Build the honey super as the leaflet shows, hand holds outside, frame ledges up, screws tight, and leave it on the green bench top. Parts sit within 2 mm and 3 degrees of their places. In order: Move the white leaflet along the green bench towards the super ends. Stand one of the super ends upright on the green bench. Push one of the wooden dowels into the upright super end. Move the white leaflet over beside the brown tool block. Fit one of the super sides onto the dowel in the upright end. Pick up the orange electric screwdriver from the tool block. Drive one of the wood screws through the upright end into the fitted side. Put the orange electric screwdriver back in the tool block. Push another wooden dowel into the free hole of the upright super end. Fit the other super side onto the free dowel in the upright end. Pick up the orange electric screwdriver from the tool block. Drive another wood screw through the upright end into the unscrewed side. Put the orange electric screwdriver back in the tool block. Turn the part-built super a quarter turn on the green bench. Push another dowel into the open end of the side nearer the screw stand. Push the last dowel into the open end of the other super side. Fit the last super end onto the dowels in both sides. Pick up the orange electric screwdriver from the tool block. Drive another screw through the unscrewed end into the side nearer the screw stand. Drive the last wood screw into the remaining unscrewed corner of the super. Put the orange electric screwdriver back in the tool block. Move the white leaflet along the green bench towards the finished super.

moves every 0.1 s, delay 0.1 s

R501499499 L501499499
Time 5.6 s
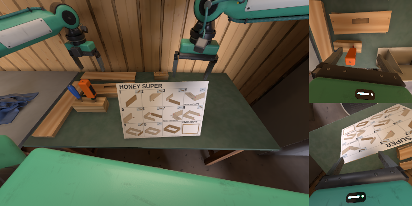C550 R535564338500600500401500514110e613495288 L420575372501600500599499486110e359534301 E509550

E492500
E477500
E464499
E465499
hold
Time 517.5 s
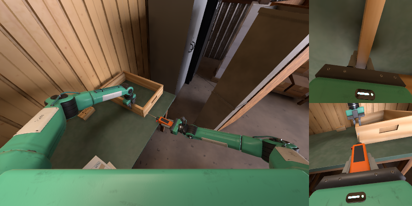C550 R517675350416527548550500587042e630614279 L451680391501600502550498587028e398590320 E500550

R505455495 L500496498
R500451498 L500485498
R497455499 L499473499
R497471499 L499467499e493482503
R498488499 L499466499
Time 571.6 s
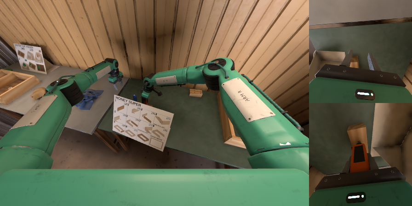C550 R479655386473596507474500403042e562558335 L426648418500600500548500588048e407576327 E500550

hold
hold
hold
hold
hold
R504490498
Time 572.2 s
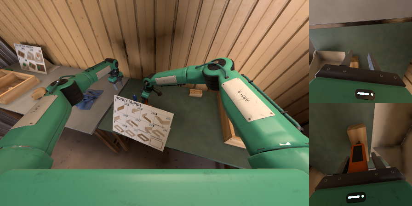C550 R479655386473596507474499403068e562558335 L426648418500600500548500588048e408576327 E500550

R508475497
R511464496
R511461496
R511463496500497500500
R509465495500493500500
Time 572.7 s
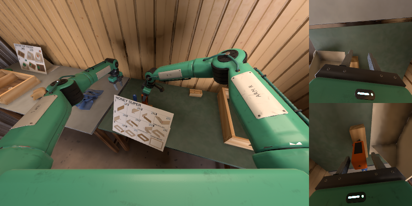C550 R483640385473596507474500403068e570546334 L426648418500600500548500588048e407576327 E500550

R507472495501488499476
R504482496501484499500
R502488497501482499500
R502492497502481499500
R501492496502481499500
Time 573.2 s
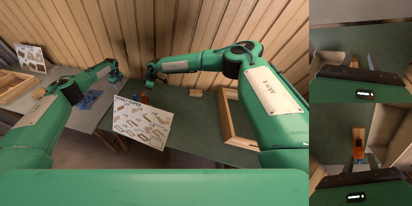C550 R485630384473596502496501400044e573543334 L426648419500600500548500588048e408576328 E500550

R501492495502481500500
R501492495501481500500
R501492496501481500500
R501492496502482500503
R501492496502482501500
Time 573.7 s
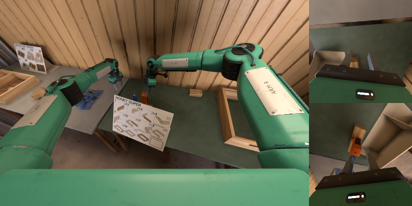C550 R485626382474597496531504405044e574545334 L426648419500600500548500588048e407576327 E500550

R501492495501481501500
R501492495501481501500
R501493495502482501500
R501493495502482502500
R501492494501481502500
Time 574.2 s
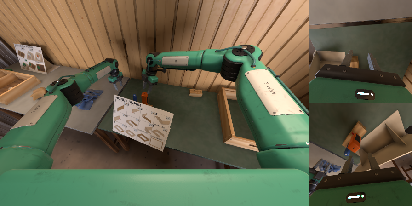C550 R486623381475596490561507421047e574546334 L426648418500600500548500588048e407576327 E500550

R501492494501481502500
R500493494501482502503
R500493494501482503500
R500493494501481503500
R501493494502481503500
